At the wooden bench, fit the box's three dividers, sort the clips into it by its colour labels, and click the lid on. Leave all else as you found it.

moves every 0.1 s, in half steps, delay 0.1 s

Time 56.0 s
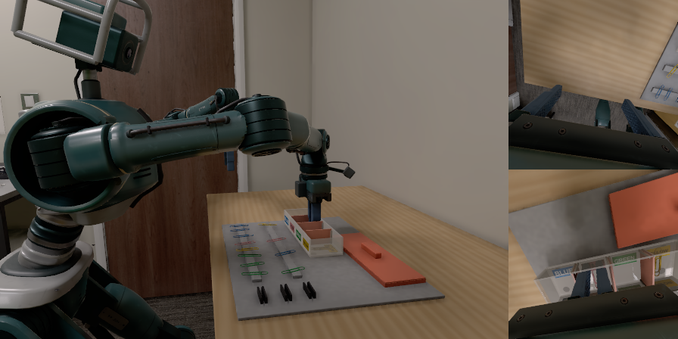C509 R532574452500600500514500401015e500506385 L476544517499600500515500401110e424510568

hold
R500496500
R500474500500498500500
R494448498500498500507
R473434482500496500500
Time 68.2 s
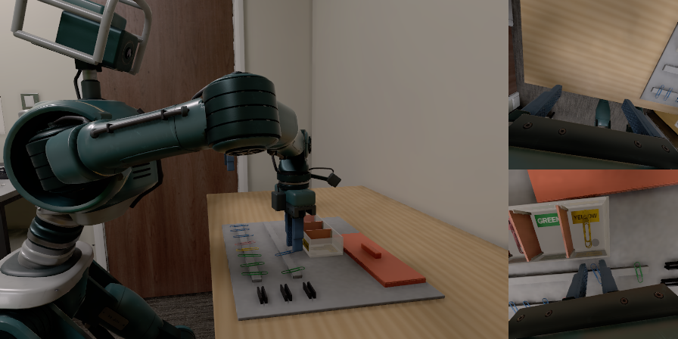C509 R516573420500600499531499405022e493502350 L476544517499600500515500401110e424510568

hold
hold
hold
R500500500500500500486
hold
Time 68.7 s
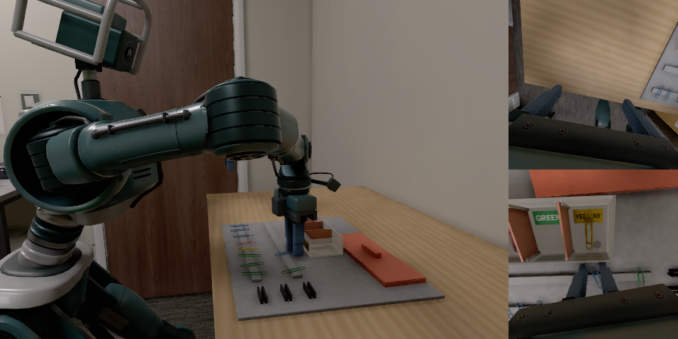C509 R516575420500600500533500406022e493503350 L476544517499600500515501401110e424510568

hold
hold
R500486500
R500462500500504500500
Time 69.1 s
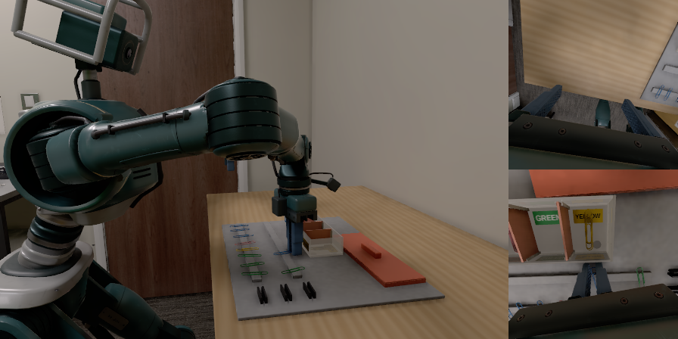C509 R516575419500600500533500406010e493503350 L476544517499600500515501401110e424510568

R505440512500506500500
R509430535500510500500
R519442564500512500500
R525466586500510500500e521480586
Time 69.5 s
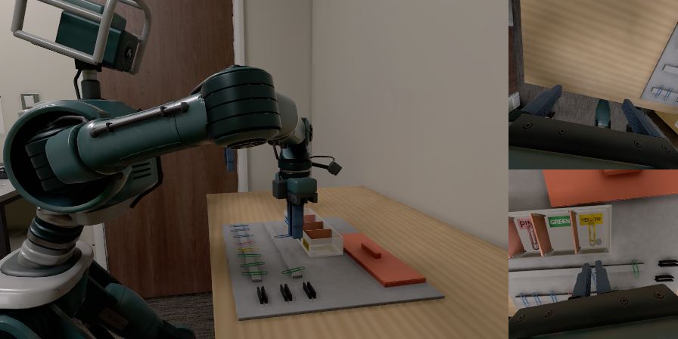C509 R517565422500600500529500404010e493499352 L476544517499600500515501401110e424510568

R528490599500510500500
R529498605500510498500
R530502603500510498500
R530500603500508498500
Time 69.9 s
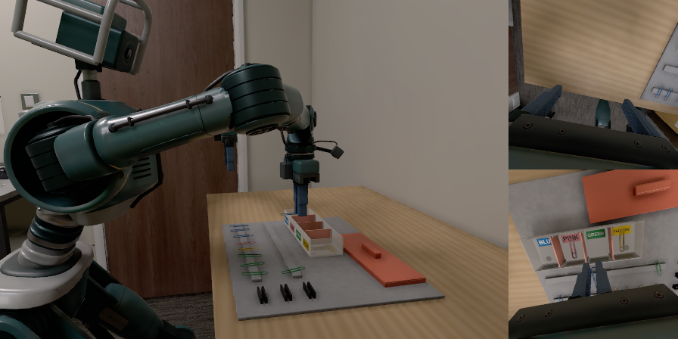C509 R523560442500600500522500402010e498497372 L476544517499600500515501401110e425510568

R528512599500508500500
R527530589500508500500
R521552566502506498500
R511566531
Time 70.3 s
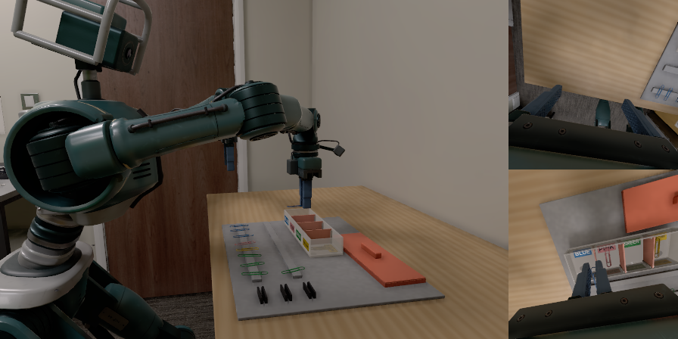C509 R528563462499600499516499401010e498501394 L476544517499600500515501401110e425510568

R503560506
R502540498
R500520500
hold
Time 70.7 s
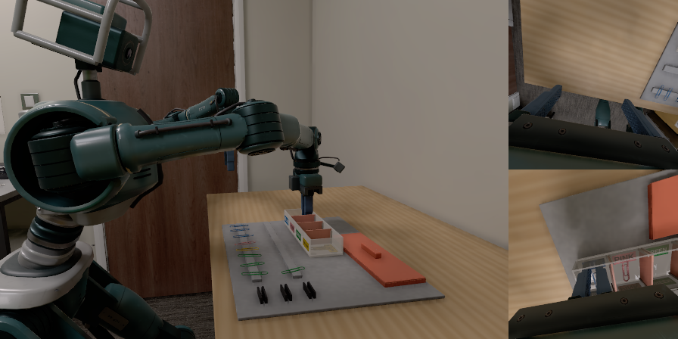C509 R530574466500600500515500401010e498508399 L476544517499600500515501401110e425510568

hold
hold
R500500498500500500505
hold
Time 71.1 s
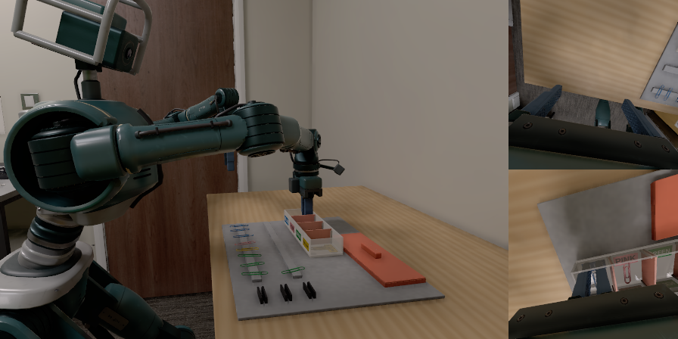C509 R530575466500600500515500401011e498508399 L476544517499600500515500401110e424510568

hold
hold
R500486500
R500460500
R478444500500500500507
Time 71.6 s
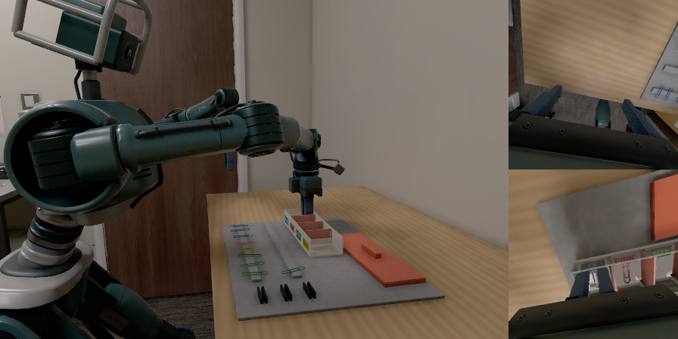C509 R530574466500600500515500401015e498508398 L476544517499600500515500401110e424510568

R442444497500498500500e498452476
R410460495e499454468
R394480493e497460468
R386498495500498502500 L500500500
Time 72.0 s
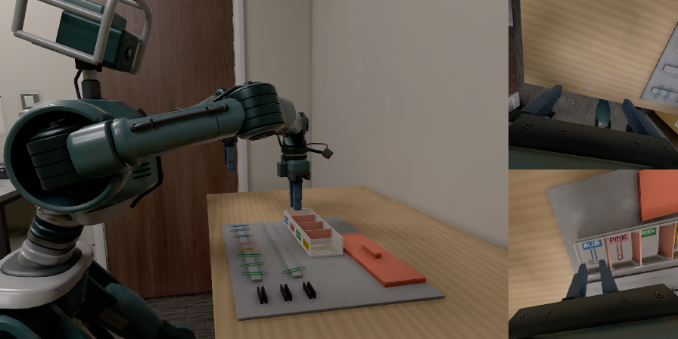C509 R520563465501600500516500401022e498499394 L476544517499600500515500401110e424510568

R384506494
R396516495
R418534495
R448540496500498502500
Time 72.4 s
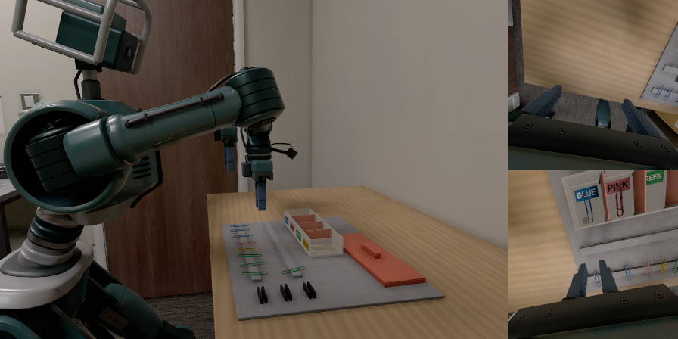C509 R497564464500600500517500401022e497495390 L476544517499600500515500401110e424510568

R478532498
R494520501
R500512502500500500500
hold
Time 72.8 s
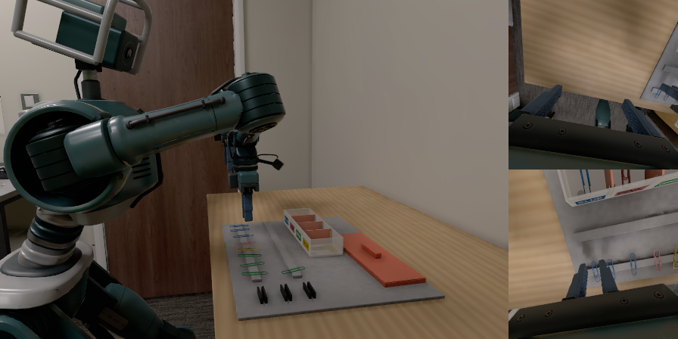C509 R490570463500600500518500402022e497497391 L476544517499600500515501401110e425510568

hold
hold
R498512500
R496522498
R496522498
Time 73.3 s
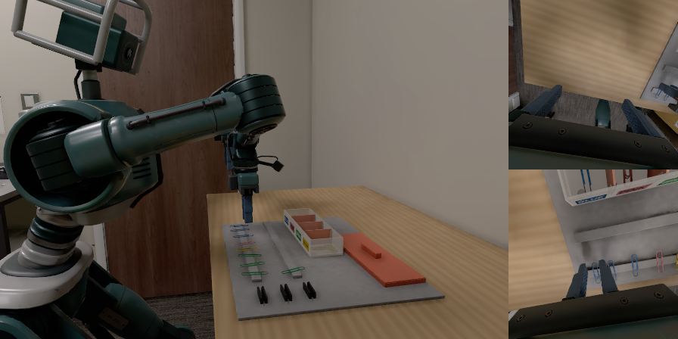C509 R490572464500600500518500402022e498498391 L476544517499600500515501401110e425510568

R498514500
hold
R500502500
R500500500500500500486
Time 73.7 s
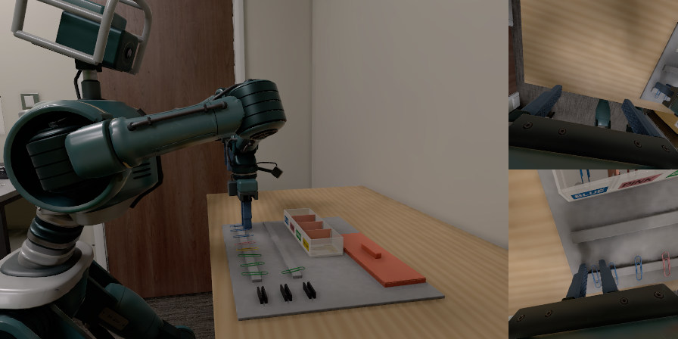C509 R489575463500600500518500402022e498500392 L476544517499600500515500401110e425510568

hold
hold
hold
R500496500
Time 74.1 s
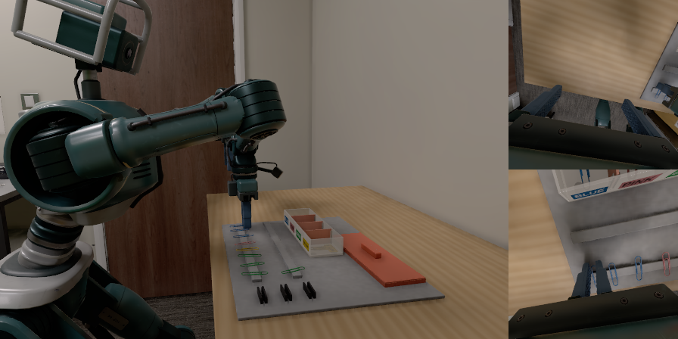C509 R489575463500600500518500402010e498500392 L476544517499600500515500401110e425510568

R500470500
R504442500
R522422502500502500500
R548420504e491464491
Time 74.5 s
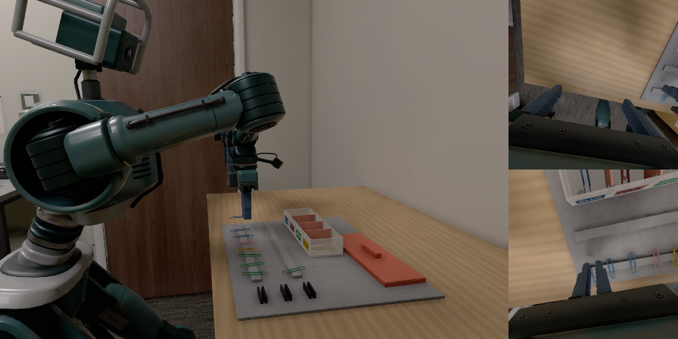C509 R490567463500600500518500402010e497497391 L476544517499600500515500401110e425510568

R580444505500502500500
R604474505500502500500
R616494506
R616502506500502500500
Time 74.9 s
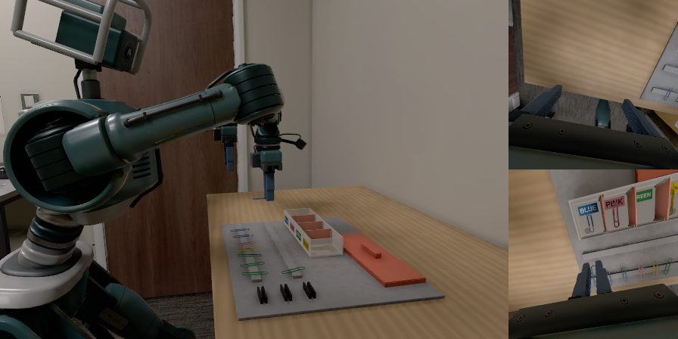C509 R508557464500600500516500401010e497494390 L476544517499600500515501401110e424510568

R608520505
R592544504
R558570505498502498500
R522580504
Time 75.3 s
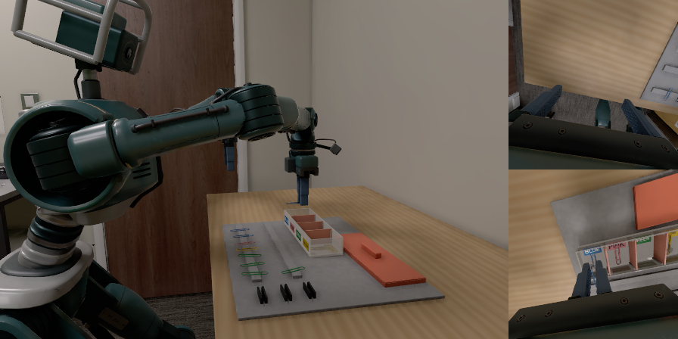C509 R529563465499600500515500401010e497501396 L476544517499600500515501401110e424510568

R502564500500500498500
R500536500
R500514500
hold
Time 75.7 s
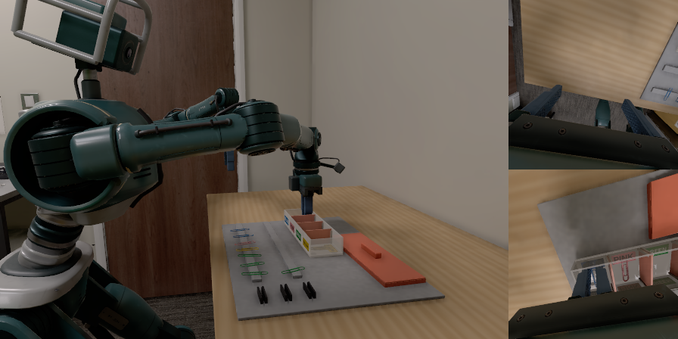C509 R530574465500600500514500401010e498508398 L476544517499600500515501401110e424510568

hold
hold
R500500500500500500505
hold
hold
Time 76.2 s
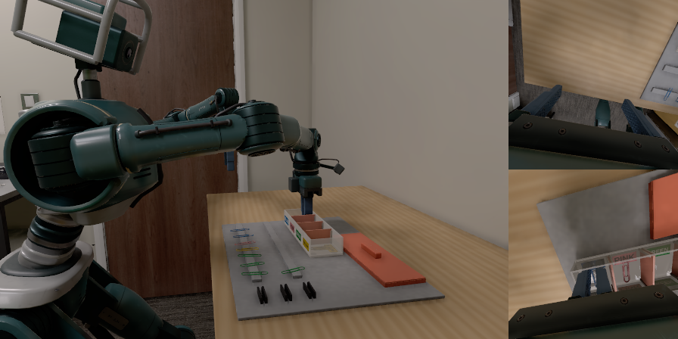C509 R530574466500600500514500401011e498508398 L476544517499600500515500401110e424510568

hold
R500488500
R500464500500498500500
R487446493500498500507
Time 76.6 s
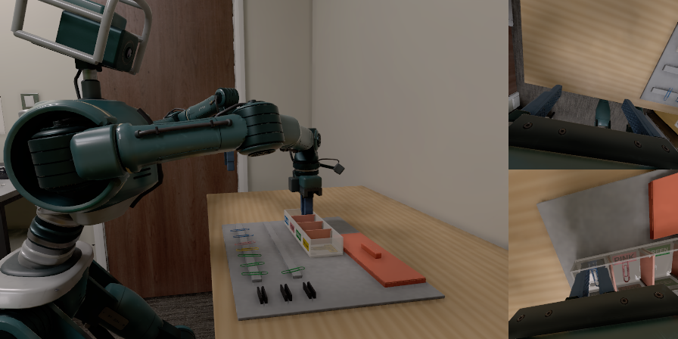C509 R530574466500600500514500401015e498508398 L476544517499600500515501401110e424510568

R464438479500496500500e499450462
R439450465500496500500
R421472455500496500500
R412492451500496502500
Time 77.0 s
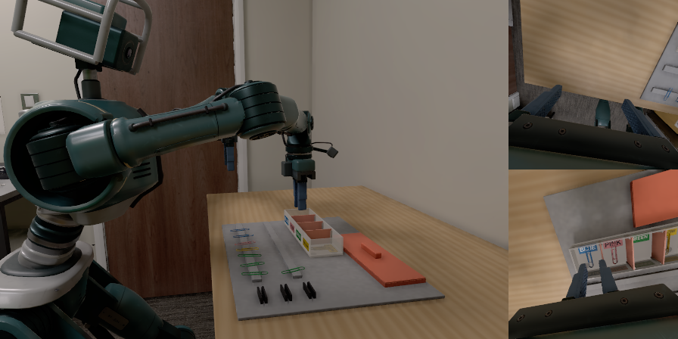C509 R523562462501600500517500401022e498499391 L476544517499600500515500401110e424510568

R408500448500496502500
R410506450500496502500
R410512450
R425524458500498502500e495492461
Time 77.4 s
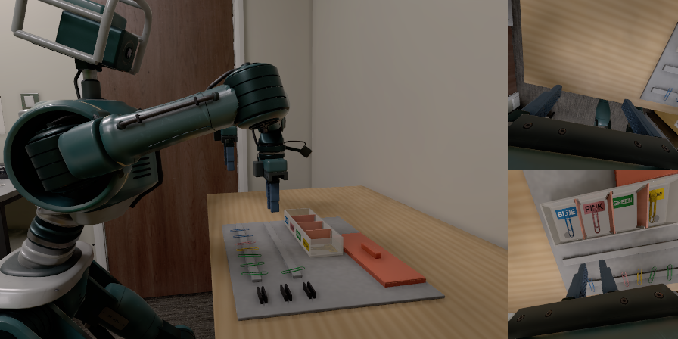C509 R504561451500600500520500402022e498495377 L476544517499600500515500401110e424510568

R448542470500498500500
R473546484
R490534495
R496518500
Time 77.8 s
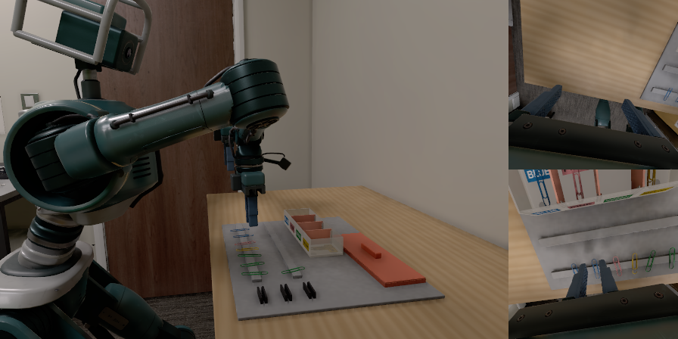C509 R493568445501600500521500402022e497495372 L476544517499600500515500401110e424510568

R500510500
R500506500
hold
hold
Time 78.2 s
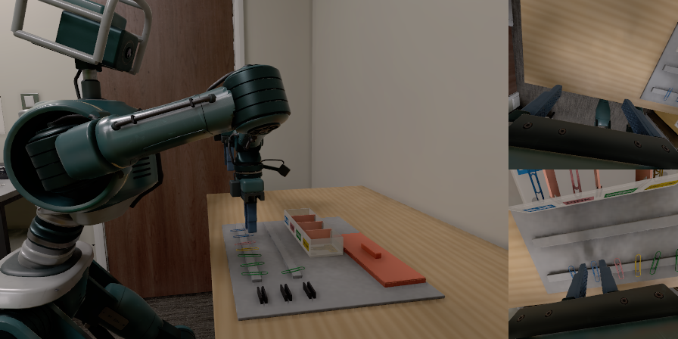C509 R493571445500600500521500402022e498497372 L476544517499600500515501401110e424510568

R500512500
R500522498
R500522498
R500512498
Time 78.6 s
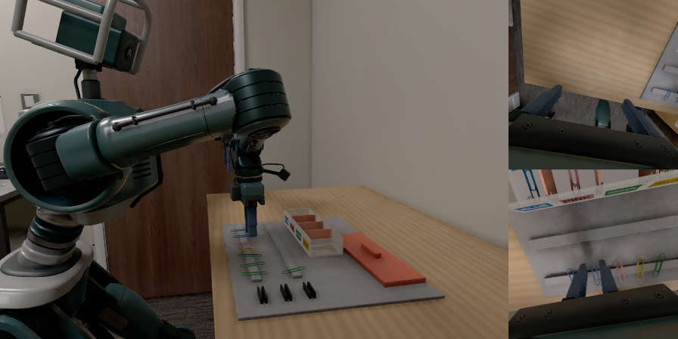C509 R493574444500600500521500402022e498498372 L476544517499600500515501401110e424510568

R500506500
hold
hold
R500500500500500502486
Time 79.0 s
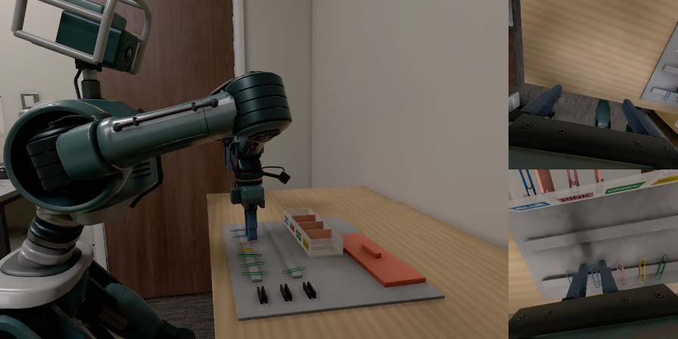C509 R493575444500600500521500402022e498499373 L476544517499600500515500401110e424510568

hold
R500500500500500500500
hold
R500494500
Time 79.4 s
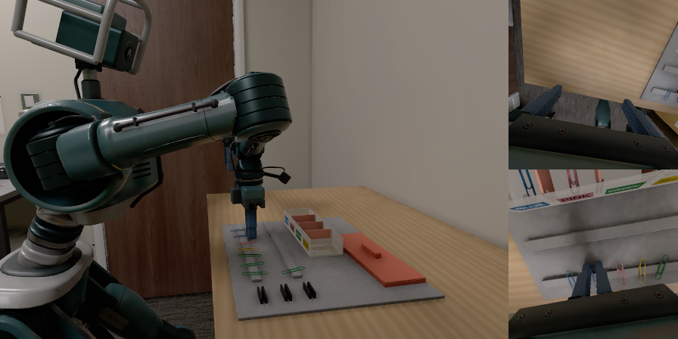C509 R493575444500600500521500402010e498499373 L476544517499600500515501401110e424510568

R500470500
R504442502500502500500
R523424514500504500500
R546422526500504500500
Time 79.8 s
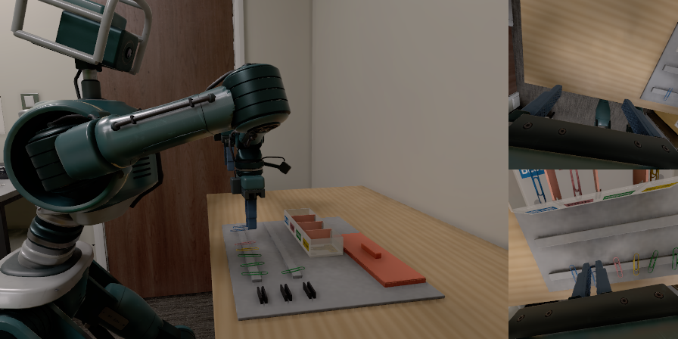C509 R493567445500600500520500402010e498496372 L476544517499600500515501401110e424510568

R573448542500504500500
R592476554500504500500e503502558
R601496559498504500500e504514573
R601504559500504500500e501520578
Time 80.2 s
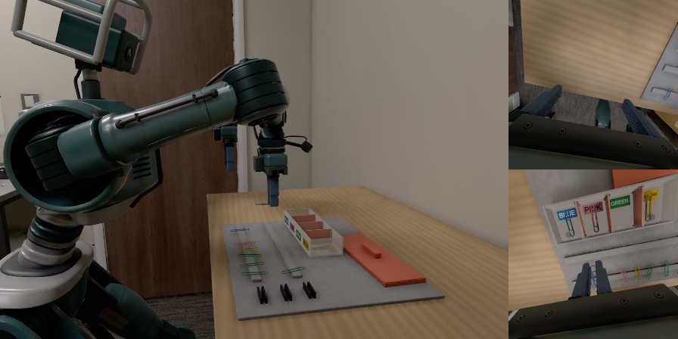C509 R509558454500600500517500402010e497493379 L476544517499600500515501401110e424510568

R598518556500504500500e499534582
R590534552
R556562531
R523580512
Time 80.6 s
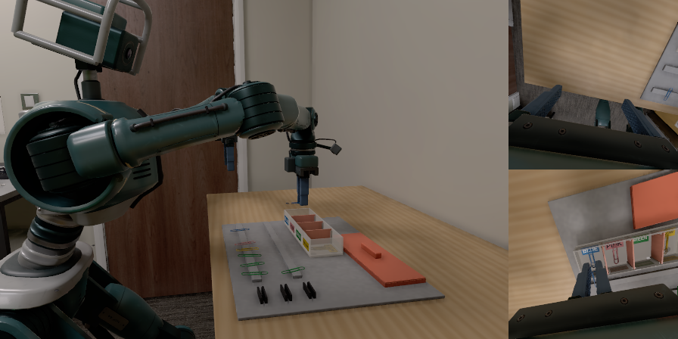C509 R528562465499600500515500401010e497500396 L476544517499600500515501401110e425510568

R506568502
R500538500
R500514500
R500504500500502498500
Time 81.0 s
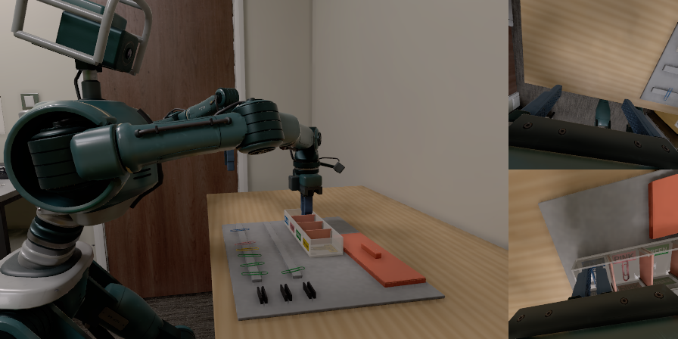C509 R529574466499600500515500401010e498507399 L476544517499600500515501401110e425510568

hold
R500500500
R500500500500500500505
hold
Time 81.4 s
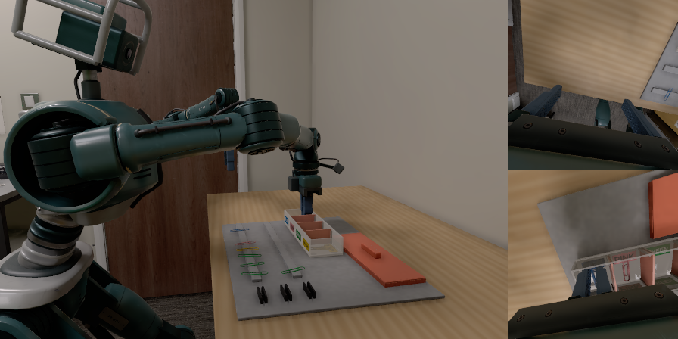C509 R529574466500600500514500401010e498507399 L476544517499600500515500401110e425510568

hold
hold
R500496500
R498474500500498500500
R490450497500496500507
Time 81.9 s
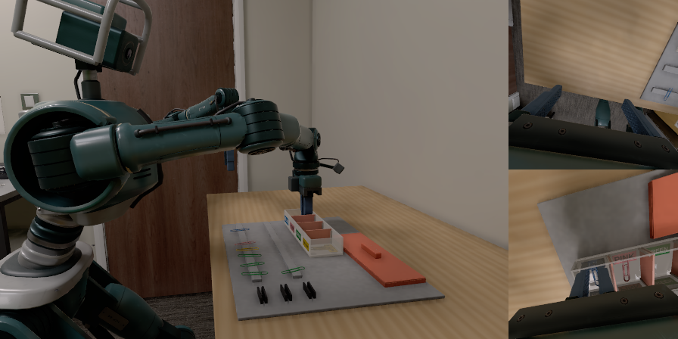C509 R529574466500600500514500401015e498507399 L476544517499600500515501401110e425510568

R461444489500494500500
R425456480500494500500
R402474474500494500500
R394490471500494500500e498466450
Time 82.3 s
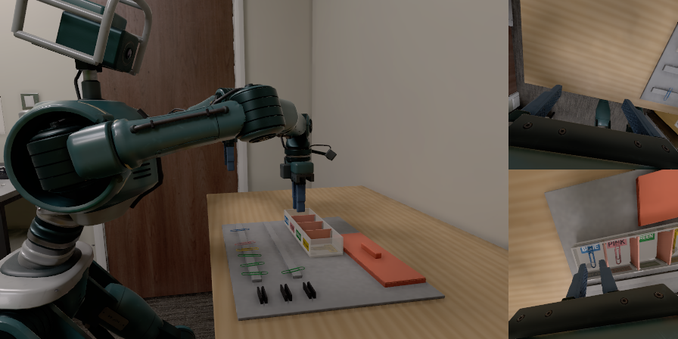C509 R522564464500600500518500402022e498500393 L476544517499600500515500401110e425510568

R390504471500496502500e498472458
R394512471500496502500
R412526477500496502500
R437538483500496502500
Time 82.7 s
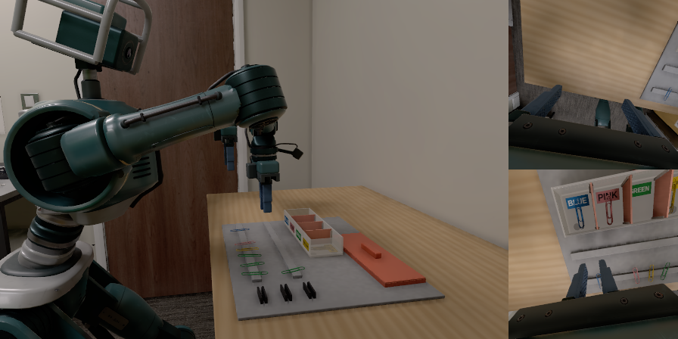C509 R500563458501600500521500402022e497494384 L476544517499600500515500401110e424510568

R465538491
R486526497
R498514500
R500508500
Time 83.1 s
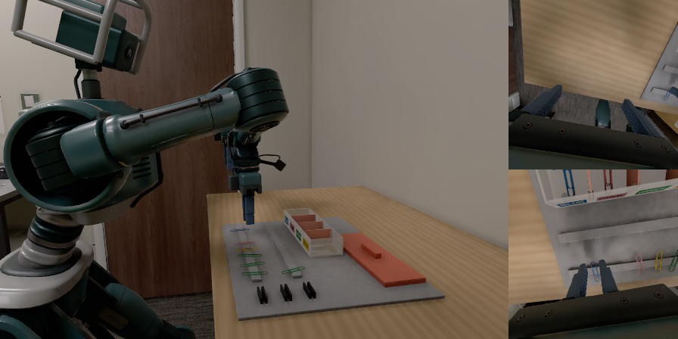C509 R491570455500600500523500403022e498496383 L476544517499600500515500401110e424510568

hold
R500502500
hold
hold
R502512500
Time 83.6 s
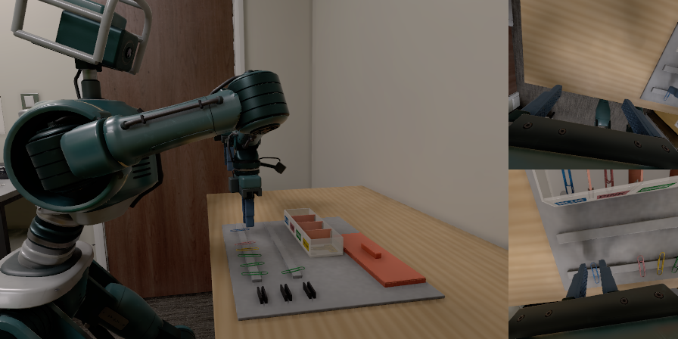C509 R491571455500600500523500403022e498497383 L476544517499600500515500401110e424510568

R502522502
R502522502
R500514502
hold
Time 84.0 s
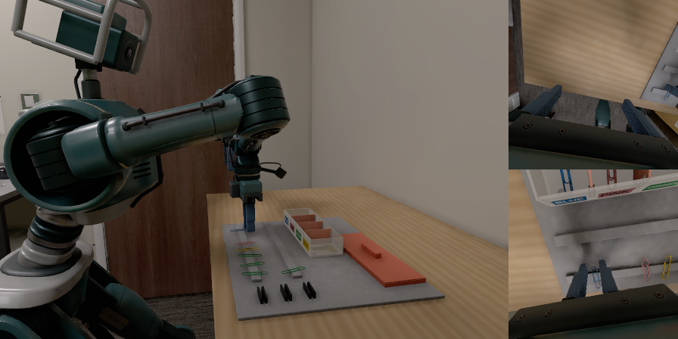C509 R491575456500600500523500403022e499499384 L476544517499600500515500401110e424510568

R500502500
hold
R500500500500500498486
hold
hold
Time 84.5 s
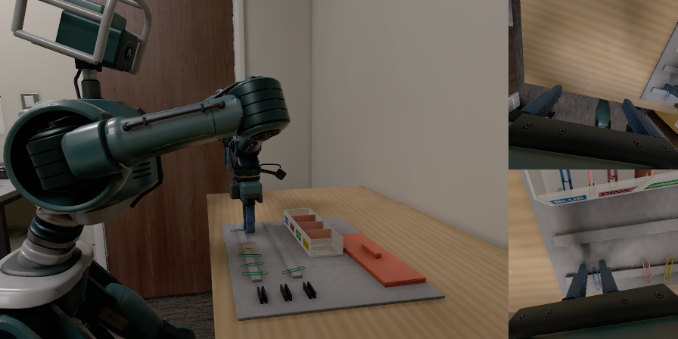C509 R491575456500600500523500403022e499499384 L476544517499600500515501401110e424510568

hold
hold
hold
R500488500
R500464500
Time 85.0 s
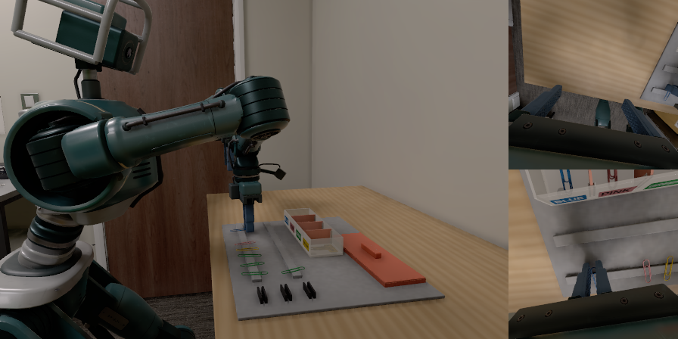C509 R491575456500600500523500403010e499499384 L476544517499600500515500401110e424510568

R504436500500502500500
R512414503500506502500e487456491
R535418509500506502500
R567446518500506500500
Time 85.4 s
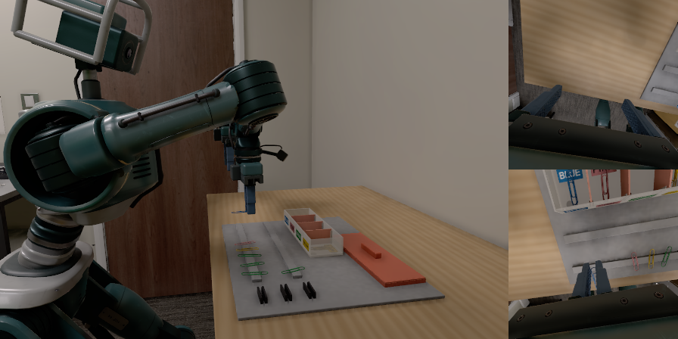C509 R493561456500600500521500402010e497493382 L476544517499600500515501401110e424510568

R590474524
R602492527500504500500
R602500527500504500500
R602504527500504500500
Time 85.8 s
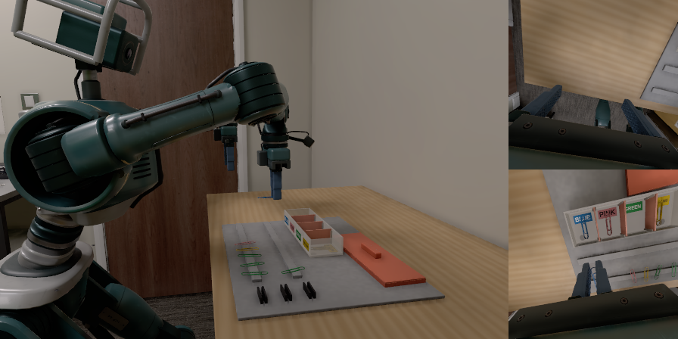C509 R512556461500600500518500402010e497493386 L476544517499600500515501401110e425510568

R590520524498504498500
R571550518
R545572512500502498500
R520576506
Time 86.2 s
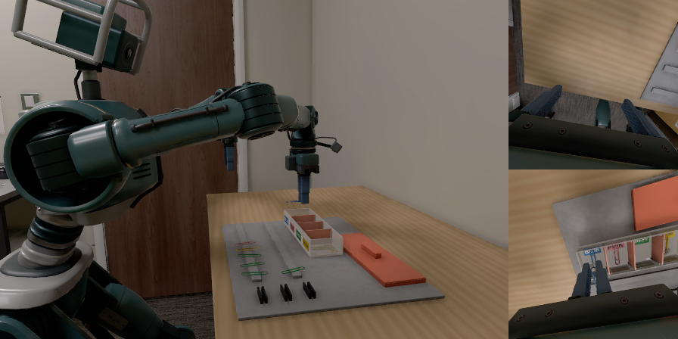C509 R529562465499600499515500401010e497500397 L476544517499600500515501401110e425510568

R504562502
R500540500
R500520500
hold
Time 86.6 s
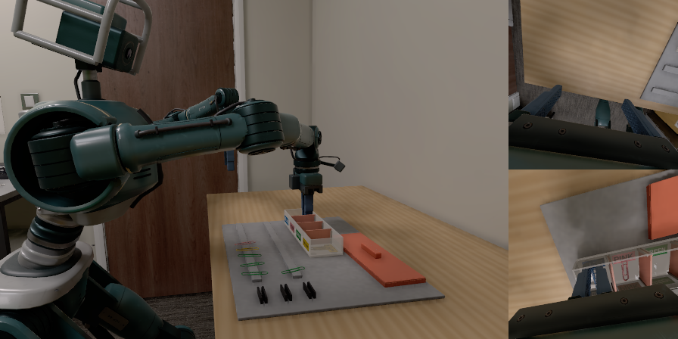C509 R530573466500600500515500401010e498507399 L476544517499600500515501401110e425510568

hold
hold
R500500500500500500505
hold
hold
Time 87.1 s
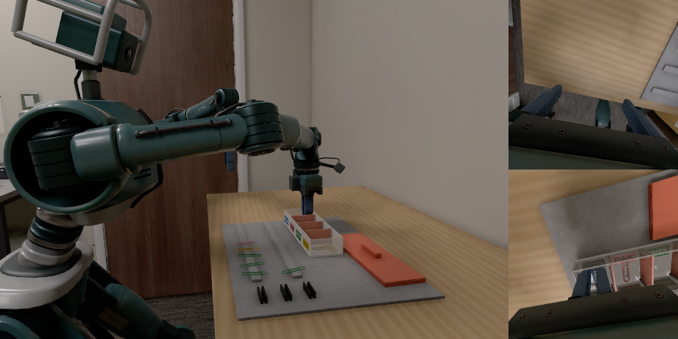C509 R530574466500600500515500401011e498508398 L476544517499600500515500401110e425510568

hold
R500486500
R500462500e496474500
R491440489
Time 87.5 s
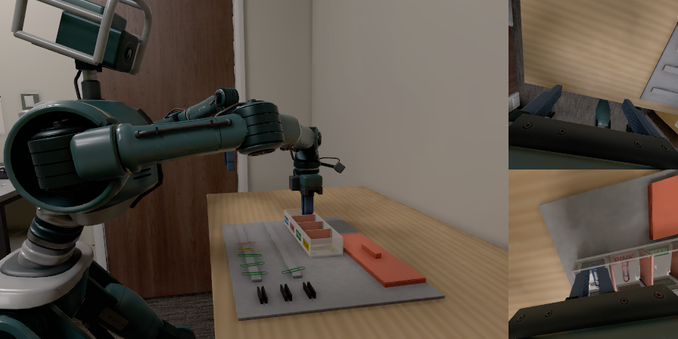C509 R530573466500600500515500401015e498507398 L476544517499600500515501401110e425510568

R474432470500498500500
R458444446500498500507
R442468427
R435490418
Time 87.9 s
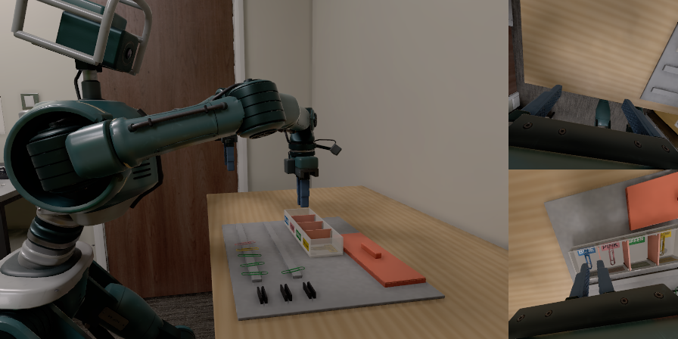C509 R525560460501600500516500401015e498498390 L476544517499600500515500401110e425510568

R431498414500498502500
R429500414
R429502412e482484408
R431506414500498502500
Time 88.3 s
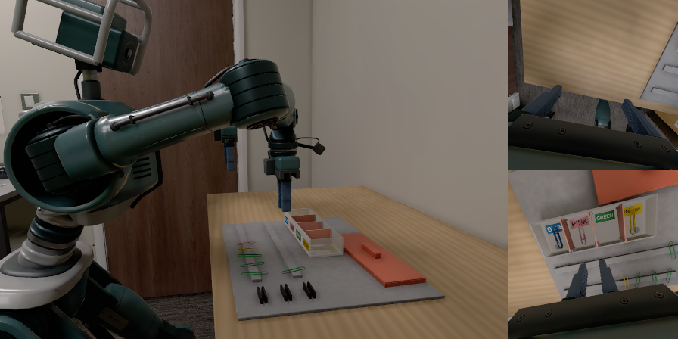C509 R511559443501600500517500401022e497494369 L476544517499600500515500401110e424510568

R433514416
R444532431
R465554457
R484558481
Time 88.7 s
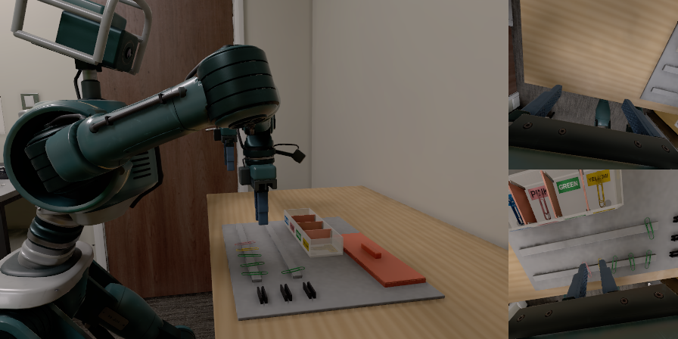C509 R498562426501600501518501402022e492494352 L476544517499600500515500401110e424510568

R495540494
R500520498
R500510500
R502506500
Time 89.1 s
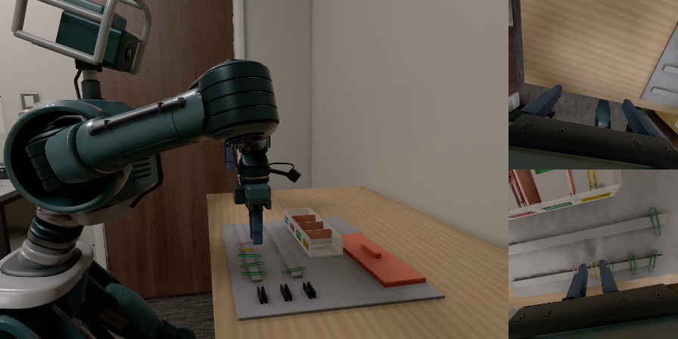C509 R496570424500600500518500402022e492498350 L476544517499600500515500401110e424510568

hold
hold
hold
R500512502
R498522502e503502508
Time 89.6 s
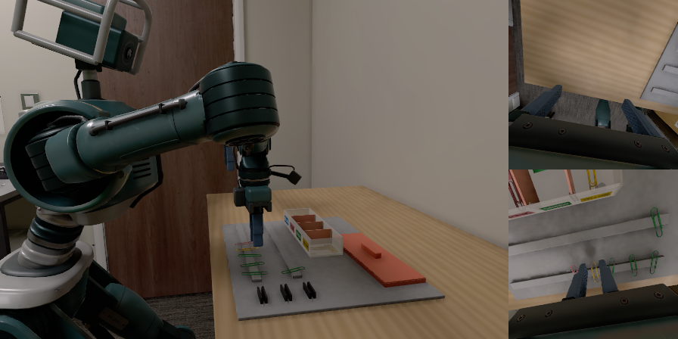C509 R496571424500600500518500402022e493499350 L476544517499600500515501401110e424510568

R498522502498500500500
R500512500
R500506500
hold
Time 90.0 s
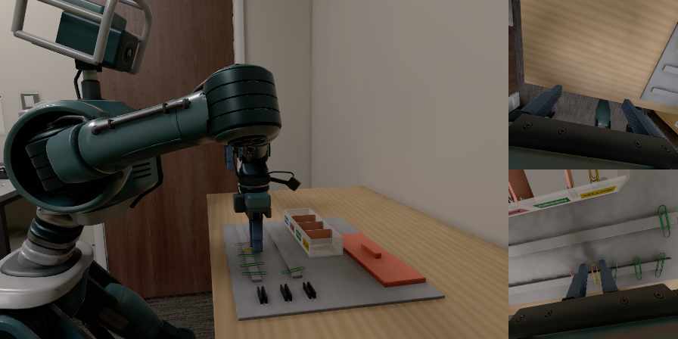C509 R496575424500600499518499402022e493499352 L476544517499600500515500401110e424510568

hold
R500500500500500500486
hold
hold
